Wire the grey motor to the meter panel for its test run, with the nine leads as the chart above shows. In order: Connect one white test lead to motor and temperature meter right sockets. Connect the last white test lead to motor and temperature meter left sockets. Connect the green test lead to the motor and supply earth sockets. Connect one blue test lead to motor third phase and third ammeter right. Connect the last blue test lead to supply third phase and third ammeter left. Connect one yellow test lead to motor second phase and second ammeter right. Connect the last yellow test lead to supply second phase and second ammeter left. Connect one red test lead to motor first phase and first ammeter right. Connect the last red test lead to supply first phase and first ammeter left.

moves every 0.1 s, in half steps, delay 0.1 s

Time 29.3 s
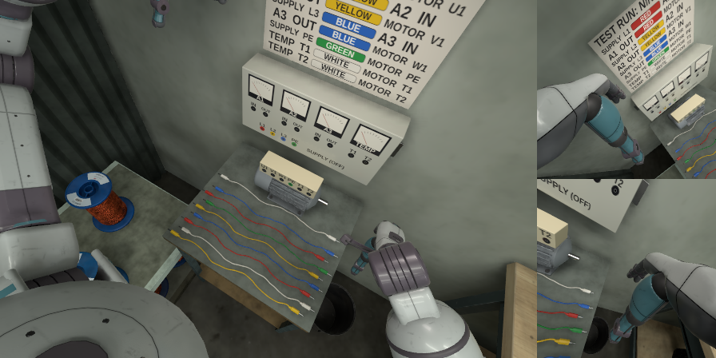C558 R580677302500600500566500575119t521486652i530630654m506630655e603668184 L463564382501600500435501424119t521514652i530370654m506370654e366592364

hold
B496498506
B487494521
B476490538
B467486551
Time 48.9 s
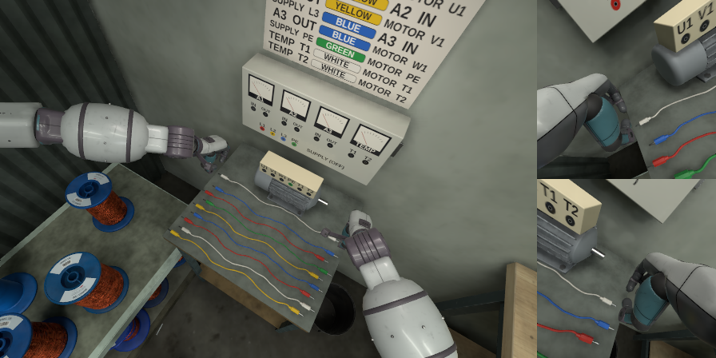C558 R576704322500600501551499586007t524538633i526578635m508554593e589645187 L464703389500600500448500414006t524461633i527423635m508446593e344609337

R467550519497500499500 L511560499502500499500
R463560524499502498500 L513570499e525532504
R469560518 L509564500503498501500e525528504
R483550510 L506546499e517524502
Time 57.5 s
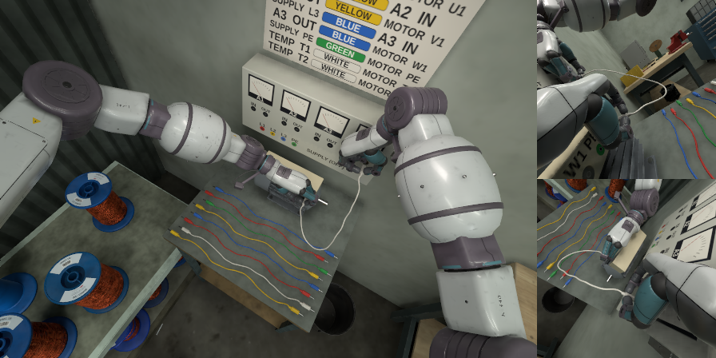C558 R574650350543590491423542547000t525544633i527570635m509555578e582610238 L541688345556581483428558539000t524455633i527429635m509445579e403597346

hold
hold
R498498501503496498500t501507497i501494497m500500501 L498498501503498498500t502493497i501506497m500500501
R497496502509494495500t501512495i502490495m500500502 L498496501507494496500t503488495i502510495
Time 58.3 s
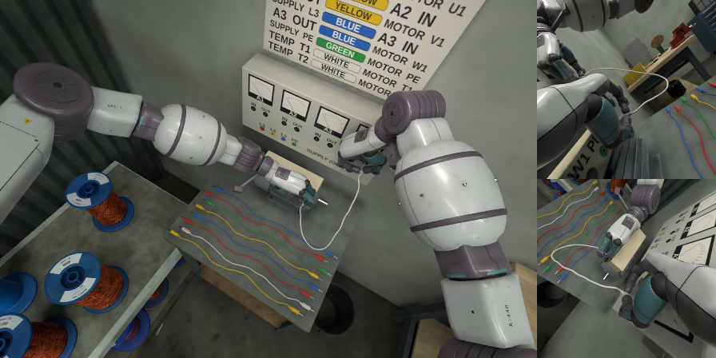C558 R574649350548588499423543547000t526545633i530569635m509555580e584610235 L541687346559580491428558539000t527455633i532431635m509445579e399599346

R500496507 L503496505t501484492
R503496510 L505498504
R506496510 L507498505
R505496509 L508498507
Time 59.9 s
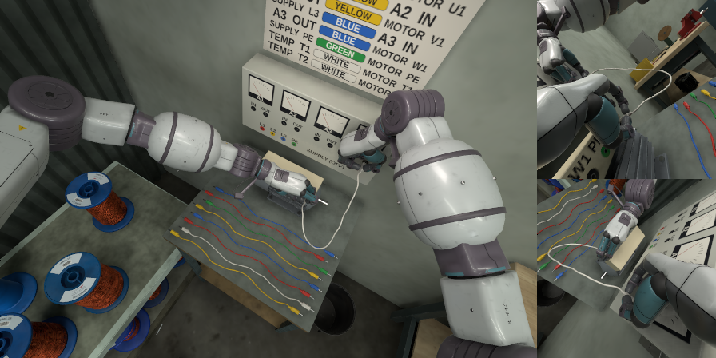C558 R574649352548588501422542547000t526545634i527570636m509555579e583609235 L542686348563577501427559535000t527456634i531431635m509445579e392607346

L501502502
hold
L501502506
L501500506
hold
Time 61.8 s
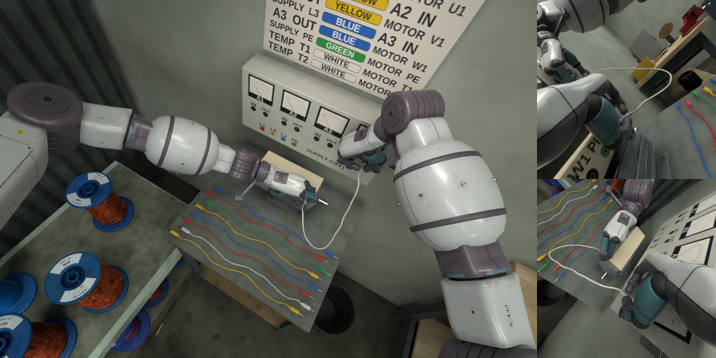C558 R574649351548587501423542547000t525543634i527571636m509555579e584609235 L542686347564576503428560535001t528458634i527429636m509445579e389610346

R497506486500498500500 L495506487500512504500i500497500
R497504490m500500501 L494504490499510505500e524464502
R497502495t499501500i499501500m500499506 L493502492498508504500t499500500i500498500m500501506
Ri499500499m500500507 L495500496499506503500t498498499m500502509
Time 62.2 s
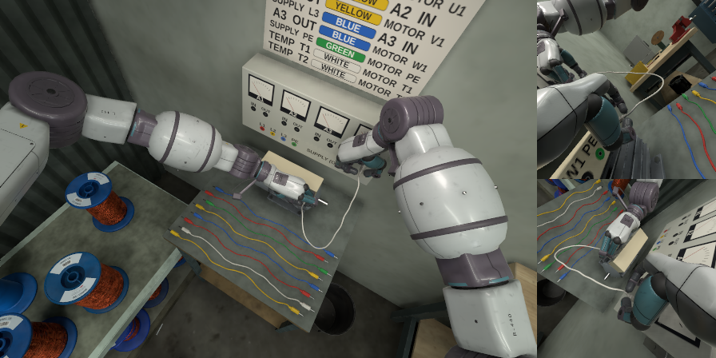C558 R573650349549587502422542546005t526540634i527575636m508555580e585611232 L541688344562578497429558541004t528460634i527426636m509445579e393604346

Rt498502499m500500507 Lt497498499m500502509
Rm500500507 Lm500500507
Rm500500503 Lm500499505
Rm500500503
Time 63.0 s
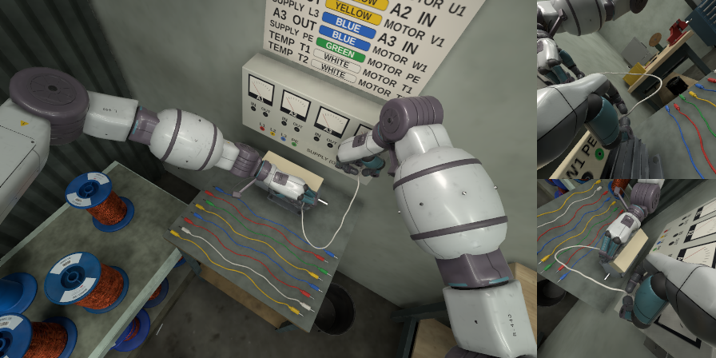C558 R573650348548587501422542546000t524545633i527571635m509555592e585611232 L541688344562579496430557542000t524455633i527429635m509446593e395602346

Rt500498500i500495500 Lt500501500i500501500
Rt500499500i500499500 Lt501495497i501506497m500500498
R501500502t500506497i501495497m500500498 L501500502t502488494i503511494m500501496
R502500503t501514494i502490493m500499496 L502500503t502484492i503515492
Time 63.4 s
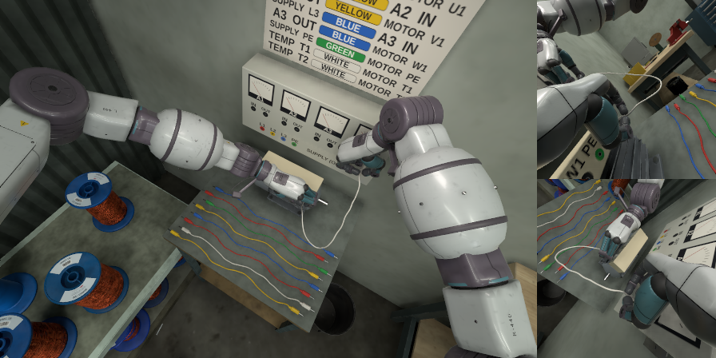C558 R573650349549587502422542546000t525544633i527568636m509555593e585611232 L541688344562579496430557542000t524454633i528432635m509446591e395602346

R503500505t502517492i503486492 L503500505m500500496
R506502510m500500496 L508500509m500500496
R508506514m500500496 L511500515m500500496
R510506517m500500496 L511502519t501485492m500500496
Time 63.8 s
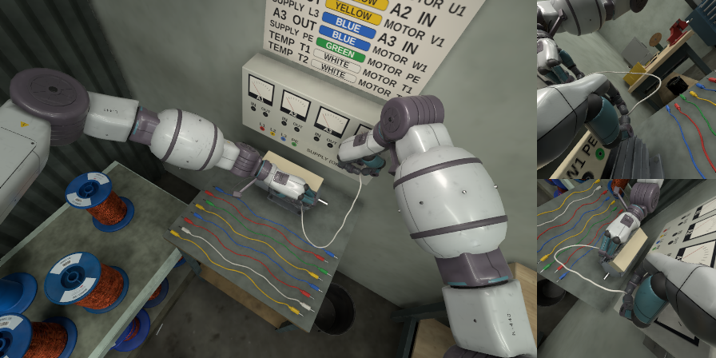C558 R573649349549587502422542546000t525547632i528567634m509554587e585611233 L541688344562579496430557542000t526453633i528433634m509446586e396602346

R511508519m500500496 L512502521m500500496
R513508523m500500496 L516504523
R512508521 L517504525m500499497
R513508523m500500497 L515504522
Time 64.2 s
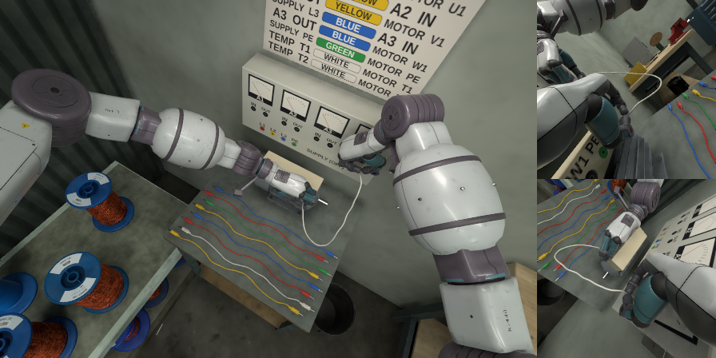C558 R574650350549587502422543546000t526547632i528567634m509554582e584611234 L542688346562579496430557542000t526453632i528434634m509446582e397602346

L516504523
Rm500501498 Lt500485493m500499498
hold
hold
R511508519 L511504519
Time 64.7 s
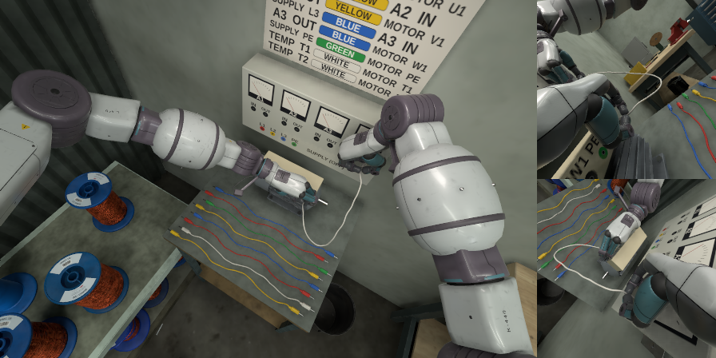C558 R574650350549587502422543546000t526547632i528567634m509555579e583611235 L542688346562578496430557542000t526453632i528434634m509444578e398602346

R508506514 L508504514
R505504509 L505504509
R501504502 L501502502
R499502498 L499502498
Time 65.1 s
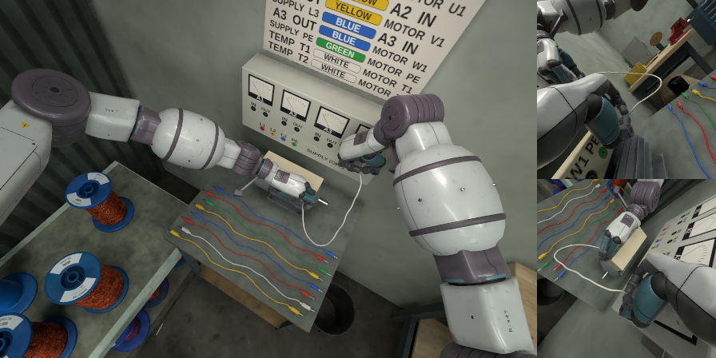C558 R574650350549587502422543546000t526547632i528567634m509555579e584611234 L542688346562579496430557542000t526453632i528434634m509444578e397602346

R497500495 L498502497
L498500497
hold
hold
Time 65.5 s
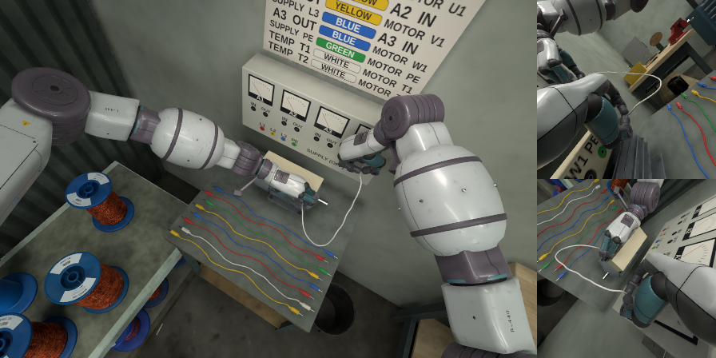C558 R574650350548587502422542546000t525547632i528567635m509555579e585611233 L541688346562579496429557542000t524453633i528433634m509444578e396602346

R497500499m500501499 Lt502485492
R497500499500498500500t501509495i502492495m500500502 L502498499t501490495i501508495m500501504
Rt500499499i500503499m500498508 Lt500500499i499497499m500502509
Rt499492501i498510500m500499509 Lt500507500i499490501m500499510
R496498498t499491502i498510501m500500508 L499498498t500508501i499489501m500500510
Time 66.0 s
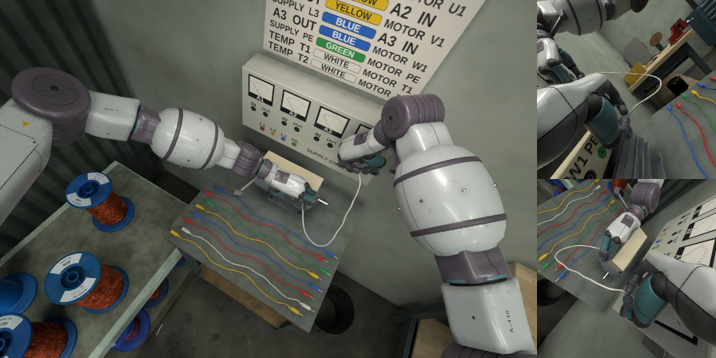C558 R574650350548587502422542546000t525546632i528569634m509554584e584611233 L541688345562579496429557542000t524454633i527431634m509446585e396602346

R496496498t499492501i498508501m500501507 L496496498t500509501i499492501
R494488497t500497500i500503500m500499504 L490490499t500504500i500497500
R487480498t500500499m500500502 L484482500t500501500
R481464499t500501500i500499500m500500501 L474470503t500499500i500501500
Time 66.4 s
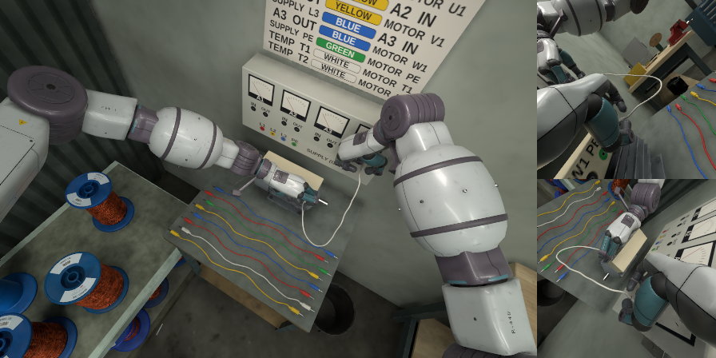C558 R572648349548587502422542546008t524538633i526579635m509554592e584611233 L540686345562579496429557542008t524463633i527422635m509446593e395601346

R479448503e497470511 L465458511
R480430509 L456448523
R482422513 L453444531
R486436512 L460454530
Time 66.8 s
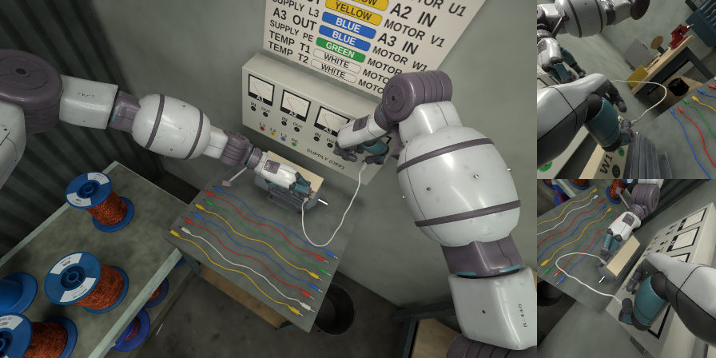C558 R568635350549587502422542546007t524538633i526578635m509554593e584605235 L532676348562579496430557542007t524462633i526422635m509446593e387594346

R491452512 L473464522e480462498
R495472507 L486480512e490474499
R499486503 L496488505e497486499
Le497496499
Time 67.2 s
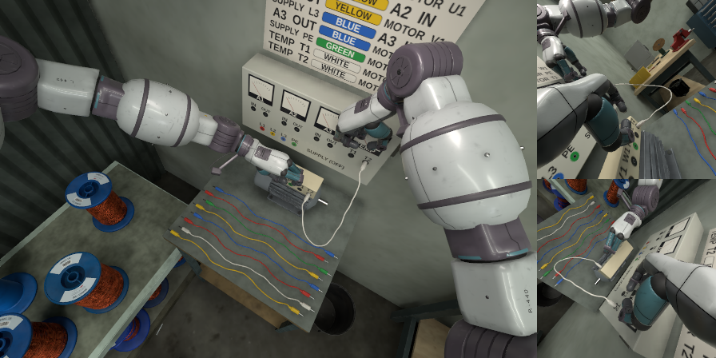C558 R566626352548588502422542545007t524538633i526578635m509554593e582600240 L526670352562579496430557542007t524462633i526422635m509446593e382586346

L501496502
hold
hold
R501502490500502500500 L489502497498496501500
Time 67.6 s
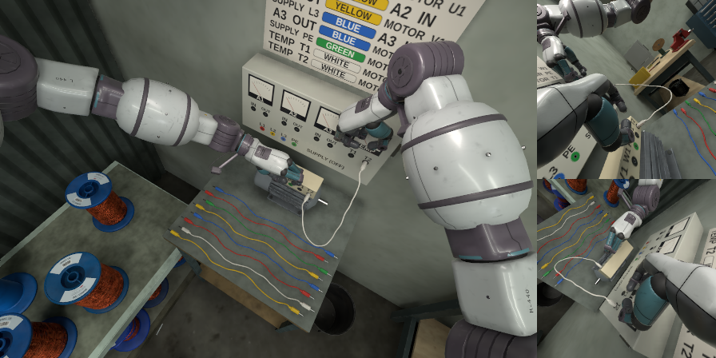C558 R566626352548588502422542545007t524538633i526578635m509554593e582599240 L526669352562579496430557542007t524462633i526422635m509446593e382586346

R504506475501506502500 L477506492497490502500
R508510449502510503500 L457510490496484505500
R509512431504512502500 L439514486493480508500
R505514412505516504500e543516413 L421516487493474511500
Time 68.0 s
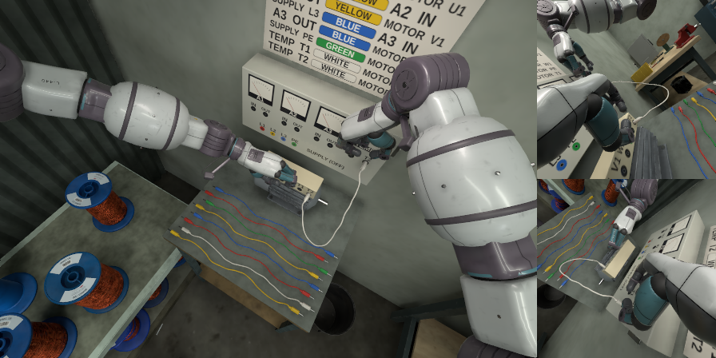C558 R567628345547588500424541550007t524538633i526578635m509554593e585601234 L519671351559580499424556534007t524462633i526422635m509446593e375587345

R497516403504520507500e543516402 L407518491491468512500
R487518397504520507500e538518400 L401520499489466513500
R476518398504520507500e531518402 L397520506489468513500
R471520401504520507500e526514405 L398520510491470512500
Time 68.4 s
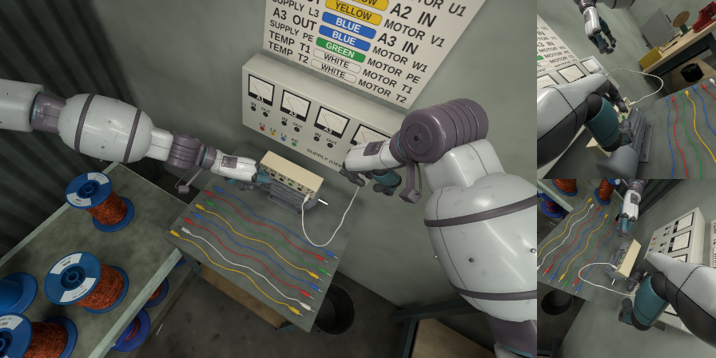C558 R566631324545590498430536562007t524538633i526578635m509554593e594605214 L499676350551586506414550510007t524462633i526422635m509446593e352592341

R470522402504522507500e521512407 L398522510491468512500
R473524412504524507500e515512413 L398522510489468513500
R477526423505526509500e510510421 L399518512489468513500
R482534436506530510500e507510427 L399520512489468513500
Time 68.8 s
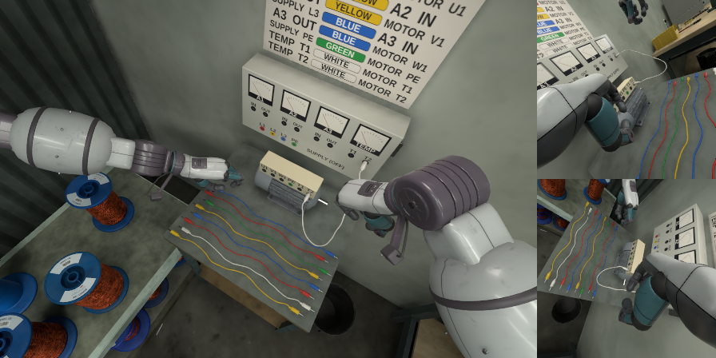C558 R560636304540591495441531575007t524538633i526578635m509554593e599608193 L476680353541591510411542485007t524462633i526422635m509446593e329598330

R487540450506532510500 L399524509489468513500
R492538458508534509500 L409520506492468514500
R494538462508534509500 L421522499490468515500
R494540462508534509500 L437524486490466515500
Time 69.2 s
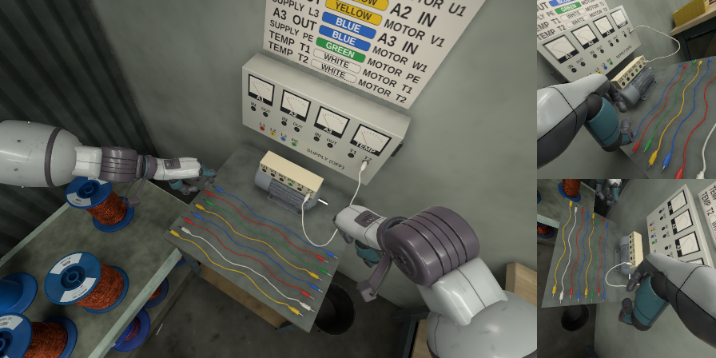C558 R557645293532594491459522589007t524538633i526578635m509554593e600610178 L454685355529595512414532460007t524462633i526422635m509446593e312602318

R494542462509536508500 L453526474490466515500
R494542462509536508500 L467528462490468515500
R494540462509534508500 L473528458490468515500
R494540462509534508500 L477528456490466515500
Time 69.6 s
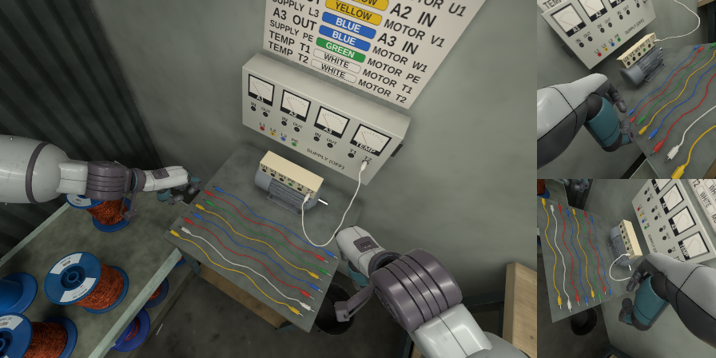C558 R555654284523597490484514598007t524538633i526578635m509554593e599612166 L443691348517598510424519438007t524462633i526422635m509446593e306604313

R493542460509534508500 L479530455490466515500e518510515
R493542460508536509500 L480530456490468515500
R493540460508536509500 L482528460491470512500
R493542460509534508500 L485528465493476511500
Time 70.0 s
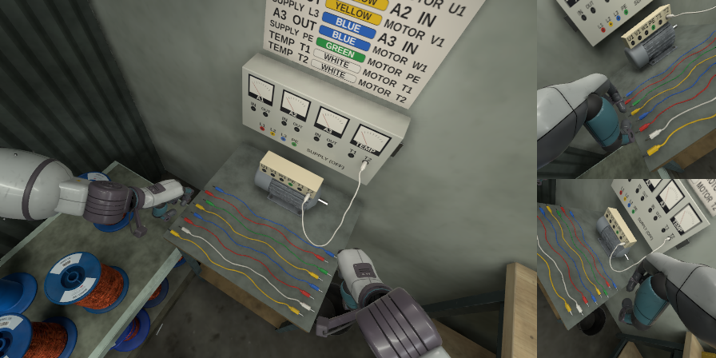C558 R553663276514599491510508599007t524538633i526578635m509554593e598613154 L438697339506600505441507419007t524462633i526422635m509446593e308607314

R494542462509534508500 L490524474494482510500
R492546466509532508500 L496520484497490506500
R491554473507528508500 L499514494498496504500
R492564482506524506500 L501508497
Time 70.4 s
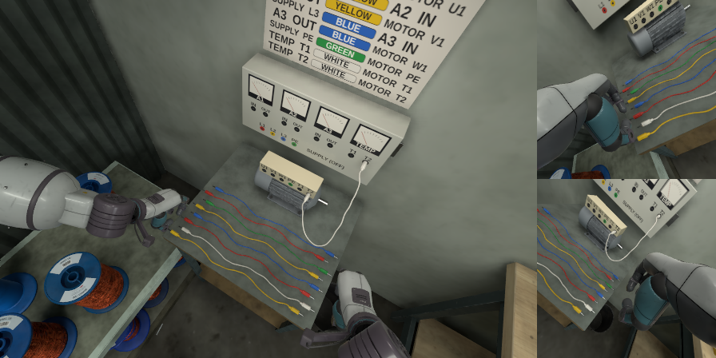C558 R551672268506600496534502594007t524538633i526578635m509554593e596613145 L435702334501600502451502413007t524462633i526422635m509446593e312610317

R492572491505520504500e497520502 L502504499
R490580499504514502500
R491582505504512502500
R491580505501510502500
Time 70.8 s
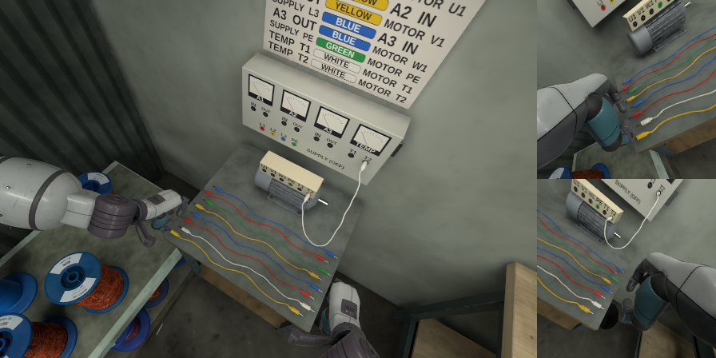C558 R549689266502600498546501589007t524538633i526578635m509554593e595617144 L435703334500600501451501413007t524462633i526422635m509446593e312611317

R493568504503508501500
R495552503503506501500
R497536499
R497520499
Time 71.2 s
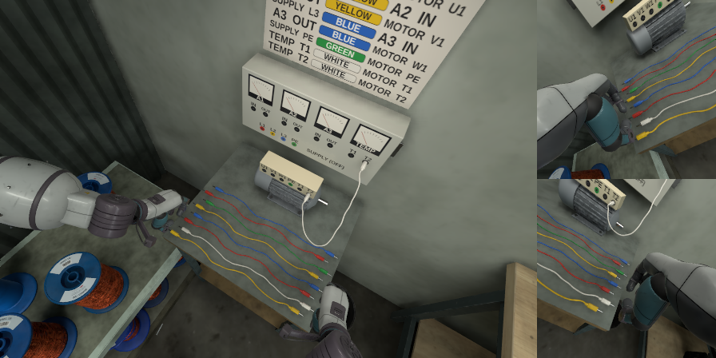C558 R548702267501600499551500586007t524538633i526578635m509554593e593626147 L435703334500600501451501413007t524462633i526422635m509446593e312611317

R498510501
hold
hold
hold
R497516502 L509516495
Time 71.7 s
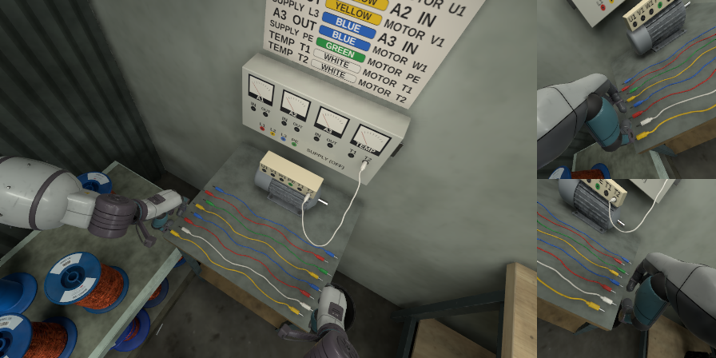C558 R548704267501600500551500586007t524538633i526578635m509554593e593627147 L435703334500600501451501413007t524462633i526422635m509446593e312611317

R491536505 L519532489500502500500
R489560509501498502500e496528516 L530552483e541528527
R491568512e495532519 L536560482502504499500e549534530
R493562508e493532516 L531560485
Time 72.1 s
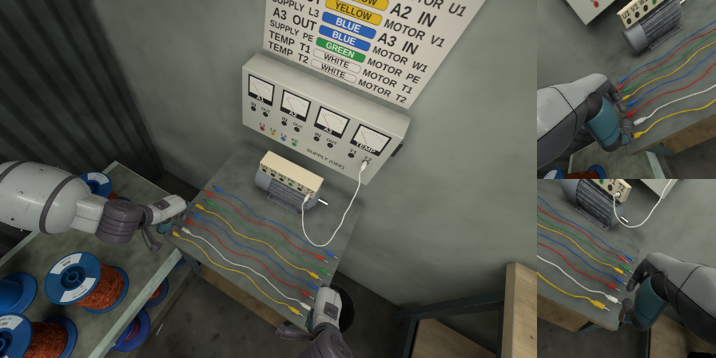C558 R546712268500600500551500586007t524538633i526578635m509554593e592631149 L439709332500600501450501413007t524462633i526422635m509446593e317614321

R495544503 L517550490
R492524502 L502534496500500500500
R486512503 L493522500
R486506508 L491510505
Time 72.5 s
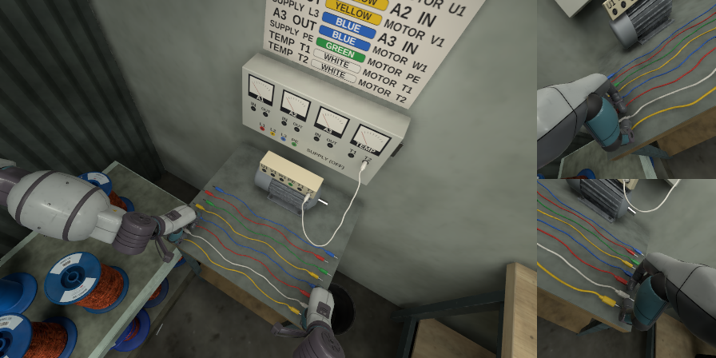C558 R545722270500600500550500586007t524538633i526578635m509554593e591637152 L444720329500600501449501414007t524462633i526422635m509446593e324621324

R484506509 L492506507
R488504507 L496504505
R493504504
hold
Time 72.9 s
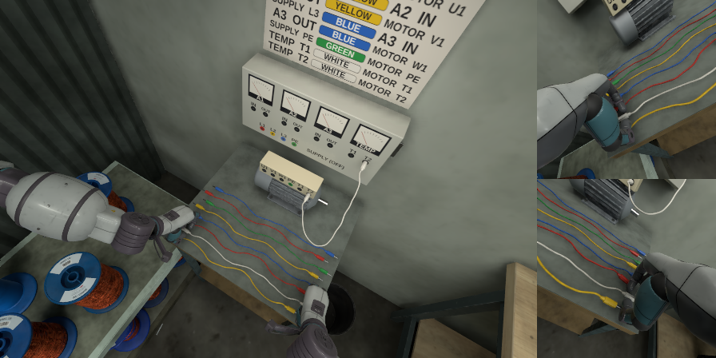C558 R542723271500600500551500586007t524538633i526578635m509554593e590639154 L442722330500600501449501414007t524462633i526422635m509446593e323621323

hold
hold
hold
Ri500501501
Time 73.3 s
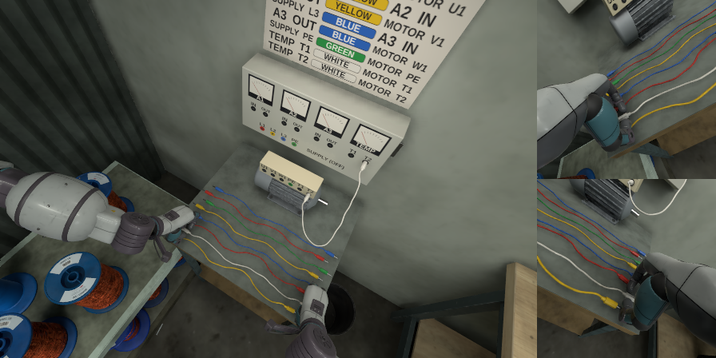C558 R542723271500600501551499586007t524538633i526577635m509554593e590640154 L442722330500600501449501414007t524461633i526423635m509446593e323621323

Rt500502500i500499501 Lt500499500i500502500
R502504499t500504500i500496501 Lt500496500i500505500
R503504498t500505500i500495500 L499502503
R504504500i501495500 Lt500496500i501505500
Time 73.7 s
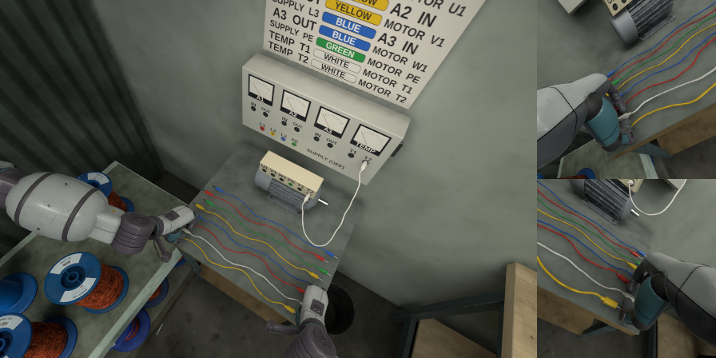C558 R542723271500600501551499586004t524540633i526576636m509554593e590640154 L442722330500600501449501414005t524460633i526425635m509446593e323621323

R504504500t501503500i501495500 L501504502t500497500i501505500
Rt500503500i500495500 Lt500497500i501505500
Rt500500499i500499499 Lt500500499i500501500
R502506499t500502498i500498498m500500498 Lt500497499i500503499m500500498
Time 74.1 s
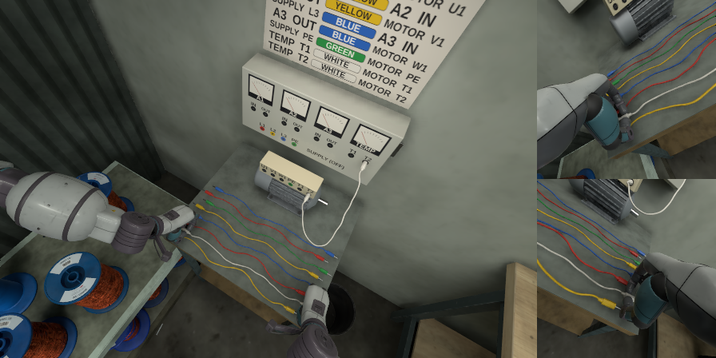C558 R542723271500600501550499586000t524544634i527571636m509554593e590639154 L442722331501600501449501414000t524457633i527430635m509446593e323621323

Rt501504497i501496497m500499496 Lt501495498i501505498m500501496
Lt501494498i501505498
Rt501505498i501496499m500500496 L500502500i501505498m500500496
Rm500500496 L500500500m500500496
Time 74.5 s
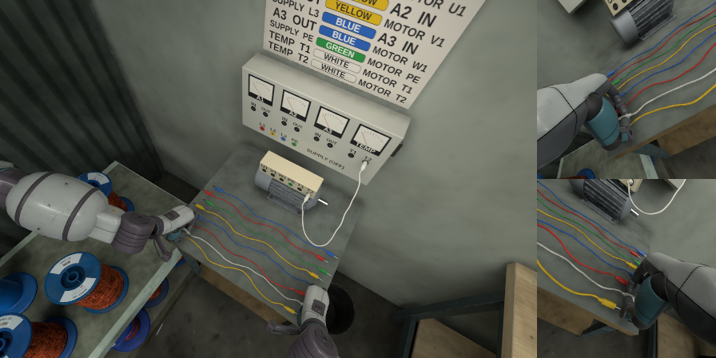C558 R542723271500600501550499586000t524544632i527570634m509553590e590639154 L442722331501600501449501414000t524457633i528431635m509446589e323621323

R502502499m500500496 L500496500m500500496
R501496497i501495498m500500496 L500488500t501494498m500500496
R500488500m500500496 L503480501
R498476501i500496499m500500496 L504474500m500500496
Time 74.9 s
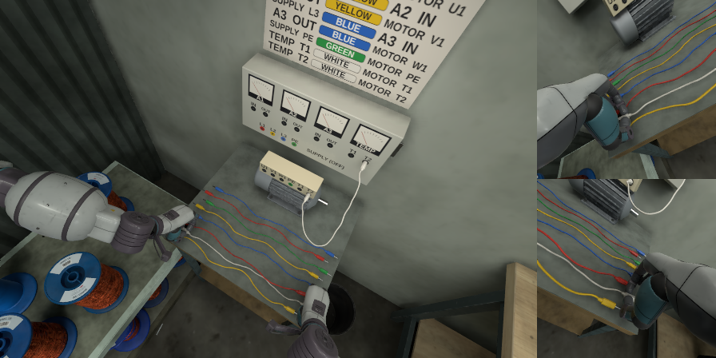C558 R542722271500600501551500586000t524544632i528570635m509554584e590639154 L442721331500600501449501414000t524456633i528431635m509446584e322621323

R497470502t501502499i500498499m500501497 L505472497
R495474503t500502500i500498499m500502499 L505478497
R497482502m500501501 L503488498i501506497m500499498
R497490502m500500502
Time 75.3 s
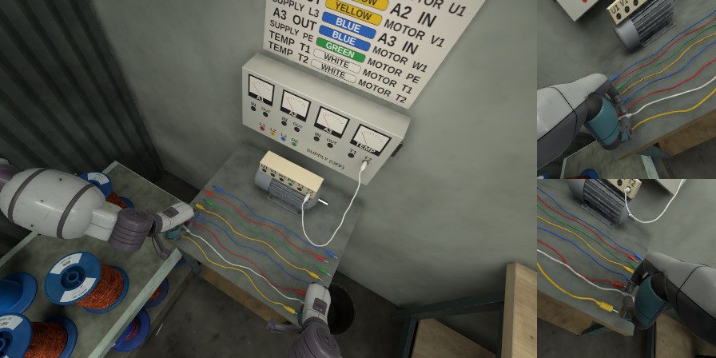C558 R542717272500600500551500586000t524544633i527570635m509555580e591638154 L443715330501600501449502414000t524456633i528431635m509446580e322619323

Rm500500502
L500500500
hold
R500498500500498500500
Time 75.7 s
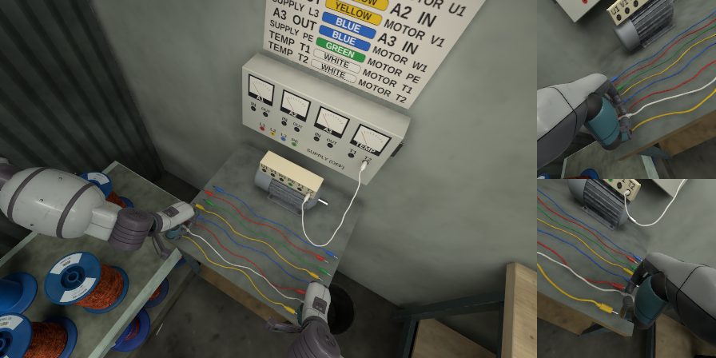C558 R541716272500600500550500586000t524544633i527570635m509555583e591637154 L443715330501600501449501414000t524456633i528431635m509445579e322619323

R498490501499496498500 L504496500502504499500
R496478505496492498500 L512490498502508496500e499490503
R493460511496484498500 L520482495503514494500
R490442515494478497500e513470518 L530474497504520491500
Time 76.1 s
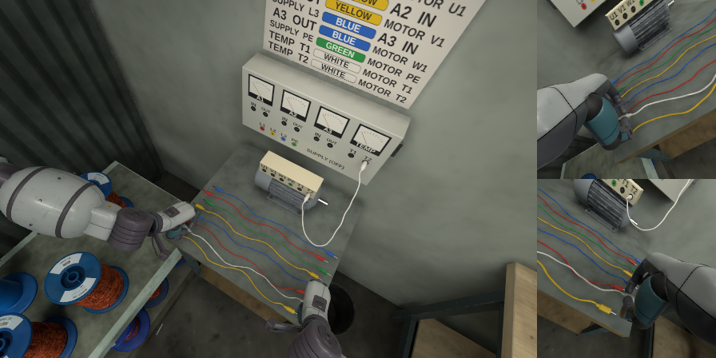C558 R541712272501600499546501589000t524544633i527570635m509555583e592636155 L445713330502600503445503416000t524456633i528431635m509445579e322618323

R488424519493472495500m500500501e516466523 L538466494505526488500
R483410523490468494500e516466532 L547460494504530486500
R481406523490466494500m500500499e515466535 L549458493505532485500
R482402524490464494500t501504498i500497498m500500498e514464540 L550456495507534484500
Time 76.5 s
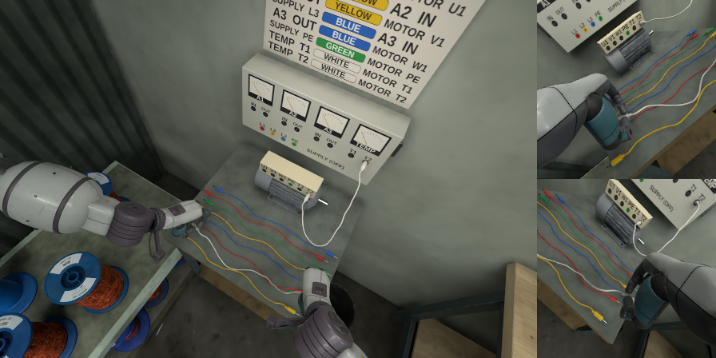C558 R538695276506600494526504596000t524544633i527570635m509555583e595630160 L454706329511599505430511429000t524456633i528431635m509445579e322615324

R482402524490464494500i500496498m500500497e514466545 L551458492504534484500
R482402524490464494500t501505498i501496498e511466551 L552456494504534484500
R484404525487466494500t501505498i501495498m500501498e511468556 L550458495506534483500
R486406529487466494500e510466561 L552460498506534483500
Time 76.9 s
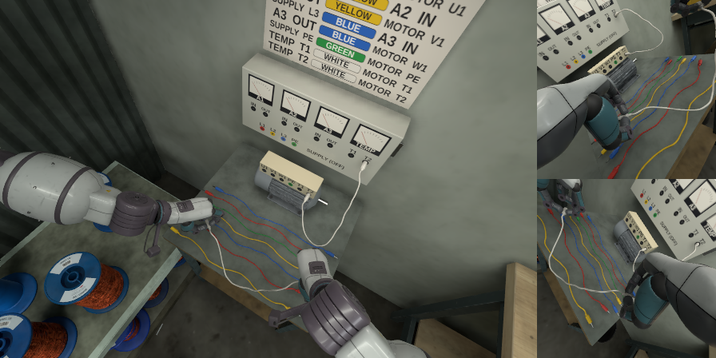C558 R534674281514598490500511599000t524544633i527570635m509555580e597623169 L466696327523597506416523450000t524456633i528431635m509445579e322612325

R491416533488464495500t501505498m500500499 L552468503504534484500
R499424542490464494500m500500499 L555472508504534484500
R509434552490464494500 L558480517505534485500
R516446560490466494500 L560488524505534485500
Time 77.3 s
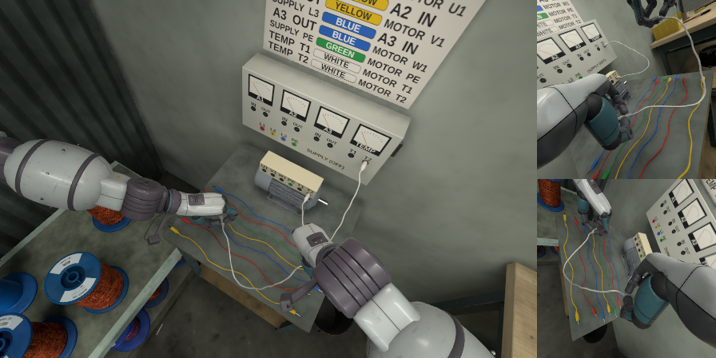C558 R533656289522597487474519595000t524544633i527570635m509556579e599616182 L478689328535594503410534474000t524456633i528431635m509445579e327609328

R523456565490466494500 L562494529504532484500
R527460567489466493500 L564498532504532484500
R530462568489466493500 L564498532507534484500
R529462571490464494500e488476571 L563498533507534484500
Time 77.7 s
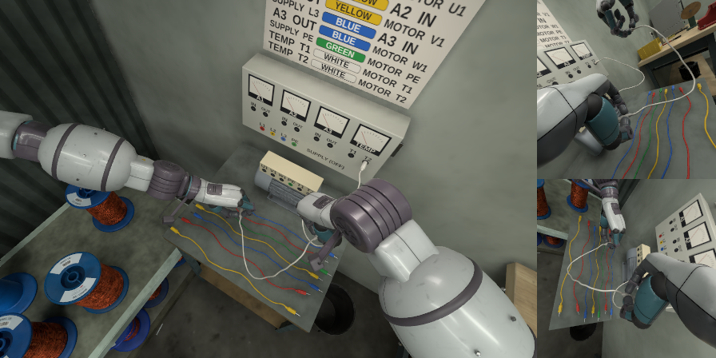C558 R538646303530594486451528583000t524544633i527570635m509556579e597612197 L492688334545589498411545499000t524456633i528431635m509445579e339604335

R529466571490466494500e485474571 L563500531505532485500
R531472570492468493500 L565500530505530488500
R533484573493472492500 L563500526505526488500
R536500576494476494500 L562502520504522491500
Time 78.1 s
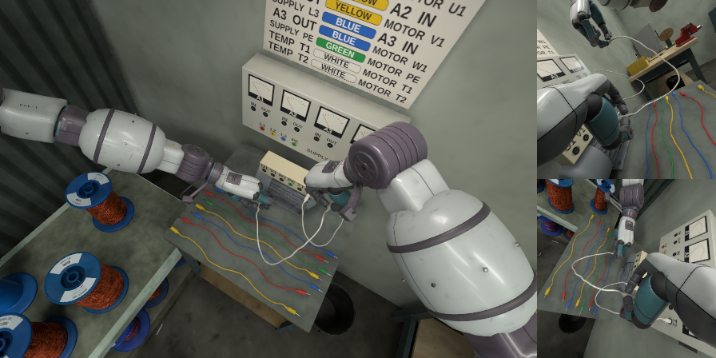C558 R545639319538592488434536566000t524544633i527570635m509556579e594607213 L506687340552585490418553522000t524456633i528431635m509445579e358600342

R538516579495480496500 L563504514505518493500
R542528582497484495500 L564502512503514494500
R542536577498488497500e473502554 L560506507501510495500
R539534572498490497500e475500549 L555504508502508496500
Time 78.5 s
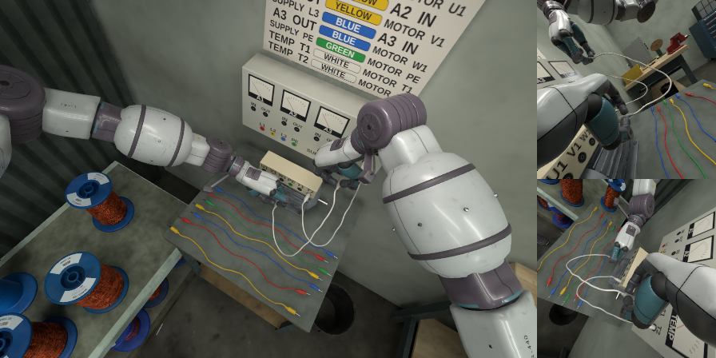C558 R554643336541590489426540554000t524544633i527570635m509556579e588608227 L520688343555582485425557534000t524456633i528431635m509445579e375601345

R533526562e476500543 L544502509502506496500
R526522550501496497500 L535500510
R520512535 L527500510
R512510521 L518500508502500499500
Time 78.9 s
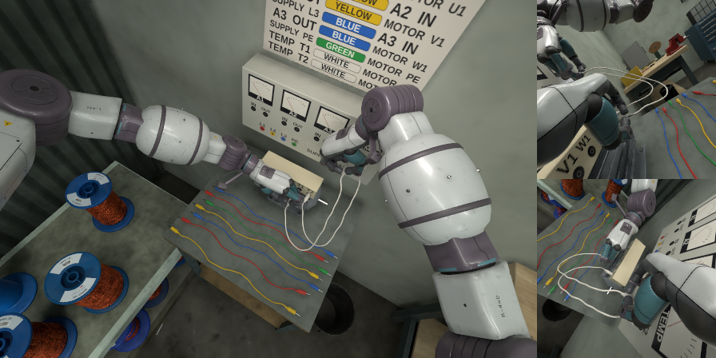C558 R561649349543590490424542550000t524544633i527570635m509556579e582608237 L529688345556581483427558537000t524456633i528431635m509445579e386604346

R507506512 L512500505
R506502506t501503499 L506500503
R502500503t501502500i500497499m500499502
Rm500499503
